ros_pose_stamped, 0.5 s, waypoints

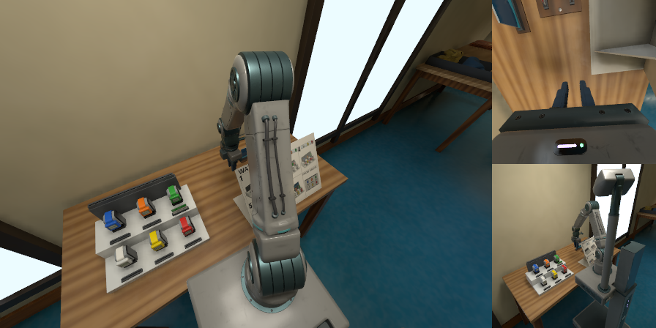R 507 -92 163, 0 0 -100, -100 -4 0, 22. Base. Camera -7 113 788, 59 -32 -74, -47 -88 0
pose: {position: {x: 0.5075, y: -0.0916, z: 0.1634}, orientation: {x: -0.723, y: 0.691, z: 0.000, w: 0.000}}
gripper: {position: 0.0219}
base: {forward: 0.0000, left: 0.0000, turn_left: 0.000}

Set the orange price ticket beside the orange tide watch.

pose: {position: {x: 0.5527, y: -0.2844, z: 0.1174}, orientation: {x: -0.729, y: 0.684, z: 0.000, w: -0.002}}
